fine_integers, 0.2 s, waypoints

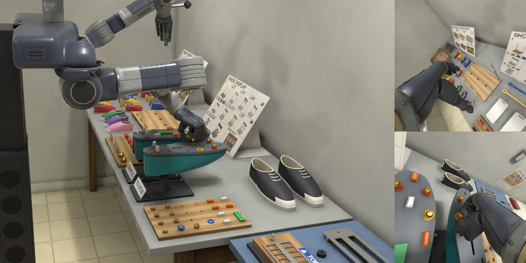R 495 22 152, 5 -2 -100, 90 -44 6, 4, tips 13 33 106, 18 60 108, 6 45 63, -10 43 56, -22 41 51. L 539 559 429, -1 0 -100, -34 -94 0, 96, tips 15 12 123, 21 -106 124, 4 -106 125, -13 -107 122, -28 -104 102. Base. Camera -42 -1451 753, 33 88 -33, 94 -33 6
49542,2229,15249,26294,16405,592,433,1269,3328,10620,1804,5990,10800,635,4533,6264,-970,4251,5589,-2182,4149,5102,53900,55910,42856,30898,-5489,-73,9600,1506,1198,12309,2108,-10567,12423,400,-10621,12529,-1252,-10688,12155,-2814,-10439,10221,0,0,0

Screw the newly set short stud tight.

49558,2226,15189,28047,13039,399,0,2083,5112,9564,2199,4305,9727,637,4453,6316,-982,4235,5589,-2148,4150,5100,53943,55922,42852,30881,-5510,-67,9600,1506,1198,12309,2108,-10567,12423,400,-10621,12529,-1252,-10688,12155,-2814,-10439,10221,5,2,-1
